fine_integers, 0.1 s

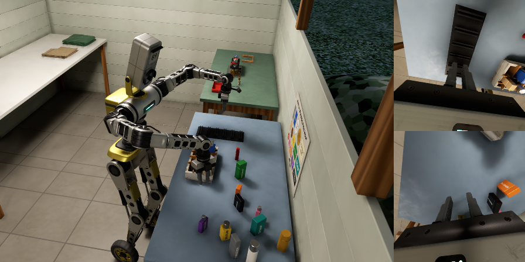R 522 -186 145, 11 -7 -99, 53 85 0, 34. L 389 460 196, 0 0 -100, 25 -97 0, 13. Base. Camera 924 -1293 1189, -32 78 -54, 91 41 5
52214,-18593,14485,8390,28951,-479,3378,38854,45991,19578,31126,3972,-4,1269,0,0,0

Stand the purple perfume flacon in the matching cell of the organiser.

54693,-24405,13918,6428,28640,-676,3378,38856,46002,19593,31126,3973,-20,1270,-3,0,0
